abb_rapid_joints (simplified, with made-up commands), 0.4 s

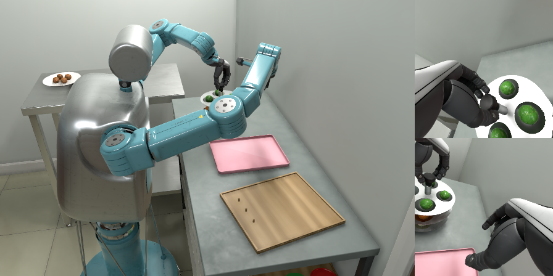R joints 117 4 -78 58 104 -71 5, 581 88 232, -17 12 -98, 58 82 0, 37, tips 15 11 125, 15 82 125, 6 43 74. L joints 142 54 -106 124 82 -104 107, 482 288 194, 0 0 -100, -70 -71 0, 35, tips 15 -22 124, 21 -71 125, 4 -72 126. Torso joints 195. Base. Camera 211 -1045 793, 13 83 -54, 99 -16 -2
T_ROB_R: MoveAbsJ [117.3,3.6,-77.7,57.5,104.1,-70.9,5.3], v10, fine, tool0;
T_ROB_R: g_MoveTo 37.0;
T_ROB_R: Set_thumb [14.6,10.8,124.7];
T_ROB_R: Set_index [14.8,82.1,125.1];
T_ROB_R: Set_middle [6.2,43.5,73.8];
T_ROB_L: MoveAbsJ [142.3,54.1,-106.4,123.5,82.0,-103.9,107.2], v10, fine, tool0;
T_ROB_L: g_MoveTo 35.0;
T_ROB_L: Set_thumb [14.8,-21.9,124.4];
T_ROB_L: Set_index [21.5,-71.5,125.1];
T_ROB_L: Set_middle [3.7,-72.3,125.6];
Set_torso [194.9];
Set_base [0.0,0.0,0.0];

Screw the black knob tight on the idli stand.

T_ROB_R: MoveAbsJ [117.3,3.6,-77.7,57.4,104.1,-70.9,5.2], v10, fine, tool0;
T_ROB_R: g_MoveTo 37.1;
T_ROB_R: Set_thumb [14.7,10.9,124.7];
T_ROB_R: Set_index [15.0,81.7,125.1];
T_ROB_R: Set_middle [6.3,43.5,73.7];
T_ROB_L: MoveAbsJ [142.2,54.5,-106.3,123.7,81.6,-103.4,105.9], v10, fine, tool0;
T_ROB_L: g_MoveTo 24.4;
T_ROB_L: Set_thumb [14.8,-26.9,124.4];
T_ROB_L: Set_index [21.5,-67.5,125.1];
T_ROB_L: Set_middle [3.7,-66.3,125.6];
